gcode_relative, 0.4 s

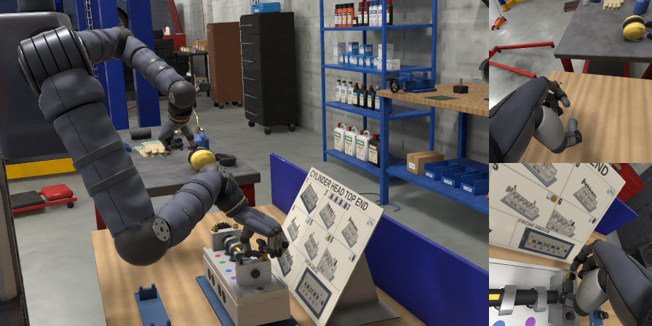R 469 -116 926, 0 -1 -100, 91 -42 0, 8, tips 18 31 106, 18 63 108, 6 43 74, -10 41 65, -21 39 59. L 411 365 1093, 36 14 -92, 54 -84 9, 12, tips 17 -28 106, 17 -66 108, 6 -44 74, -10 -40 66, -21 -39 59. Base. Camera 53 -1274 1452, 30 92 -23, 95 -32 -5

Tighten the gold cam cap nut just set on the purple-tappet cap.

T1 G91 G1 X1.6 Y1.6 Z-0.5 A0.3 B0.3 C43.3 S7.8
T2 G91 G1 X0.0 Y0.0 Z0.0 A0.0 B0.0 C0.0 S11.7
